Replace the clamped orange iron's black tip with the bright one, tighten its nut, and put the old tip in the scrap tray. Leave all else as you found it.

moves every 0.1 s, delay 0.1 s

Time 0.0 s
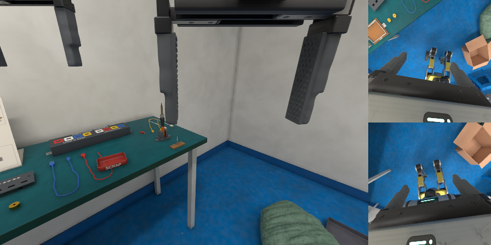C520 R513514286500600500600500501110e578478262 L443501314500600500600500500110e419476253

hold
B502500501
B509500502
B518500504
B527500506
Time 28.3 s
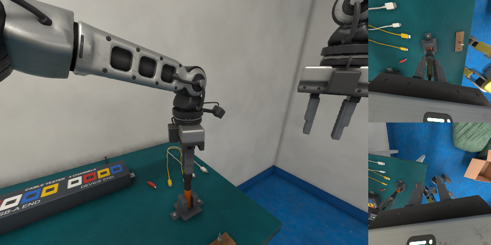C520 R570534322500600500582500443034e607497263 L503564333501600500516500401021e450493287

L500500500500553500500
L500500500500554500500e494509507
L500500500500554500500
L500500500500553500500
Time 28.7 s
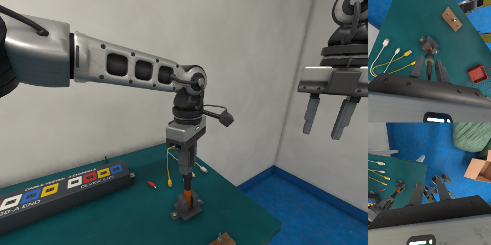C520 R570534322500600500582500443034e607497263 L503563333501600500442500419029e446497290

L499501500500553500500
L500501500500554500500
L500500500500554500500
L500500500500553500500
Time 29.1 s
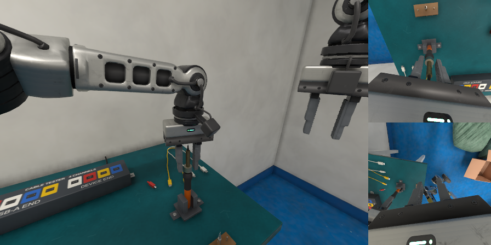C520 R570534322500600500582500443034e607497263 L503563333500600499401500485029e443502293

L500500500501553500500e497506504
L500500500501554500500
L500500500500554500500
L500501500499553500500
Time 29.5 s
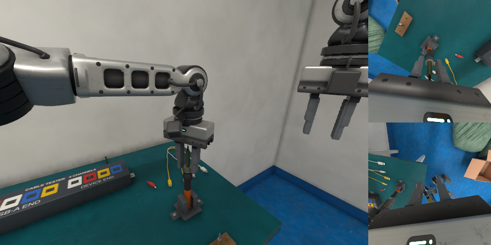C520 R569534322500600500582500443034e607497263 L503563333500600500420500560029e442505295

L500500500500553500500
L500500500500554500500
L500500500500554500500
L500500500500553500500e499506503
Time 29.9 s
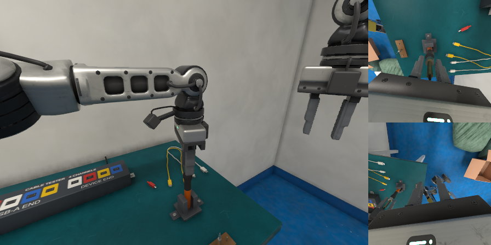C520 R570534322500600500582500443034e607497263 L503563333500600500487500599029e440510297

L500500500500553500500
L500500500500554500500
L500501500500554500500
L500500500500553500500
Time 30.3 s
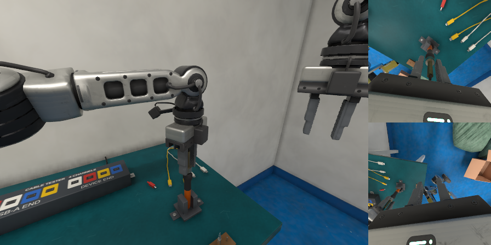C520 R570534322500600500582500443034e607497263 L503563333500600500562500579029e440513299

L500500500500553500500
L500500500500554500500e500505502
L500500500500554500500
L500500500500550500500
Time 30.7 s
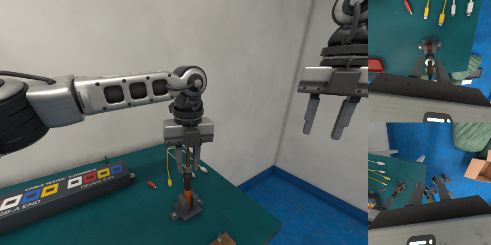C520 R570534322500600500582500443034e607497263 L503563333500600500599500511029e439517300

L500500500500531500500
L500500500500511500500
hold
L500500500500500500470
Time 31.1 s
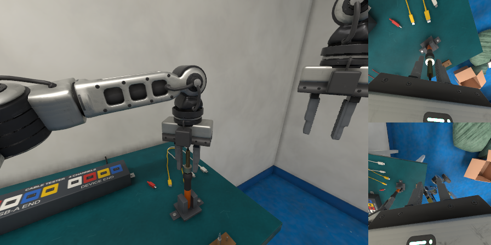C520 R570534322500600500582500443034e607497263 L503563333500600500596500473029e439518301

hold
hold
hold
L500500500500496500500
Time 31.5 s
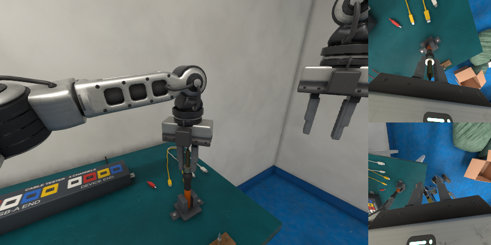C520 R570534322500600500582500443034e607497263 L503563333501600500596500473021e439518301

L500500500500478501500
L500500500500458501500
L500500500500448500500e501491497
L500499500500447500500
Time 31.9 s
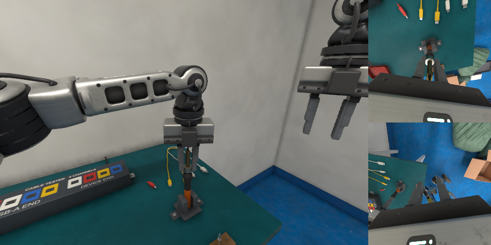C520 R569534322500600500582500443034e607497263 L503563333500600500599500514021e439517300

L499499500500447500500
L499499500500446500500
L499499500500446500500
L499499500500446500500
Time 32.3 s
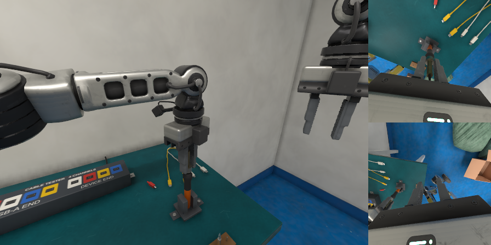C520 R569534322500600500582500443034e607497263 L503563333500600500559500581021e440514299

L499499500500446501500e502489495
L499499500500446501500
L499498499500447501500
L499498499500447500500
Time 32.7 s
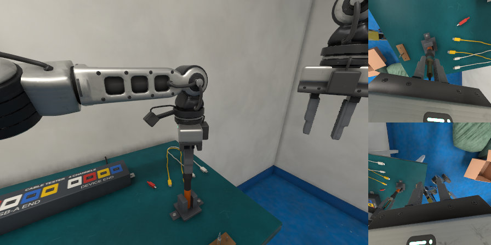C520 R569534322500600500582500443034e607497263 L503563333500600500474500596021e441510297

L499498499500446500500
L499498499500446500500e503488494
L499498499500447501500
L499498499500447501500
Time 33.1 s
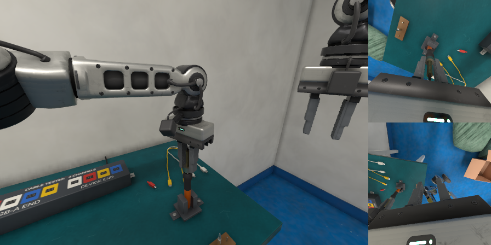C520 R570534322500600500582500443034e607497263 L503563333500600500413500549021e442505295

L499498499499446500500
L499497499500446500500
L500497499500446500500
L500497499500447500500e507486492
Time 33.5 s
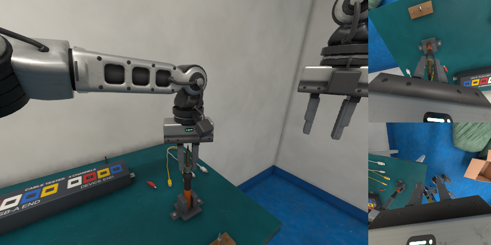C520 R570534322500600500582500443034e607497263 L503563333500600500402500481021e443503293

L500497499500447500500
L500497499500446500500
L500497499500446500500
L500497499500447500500
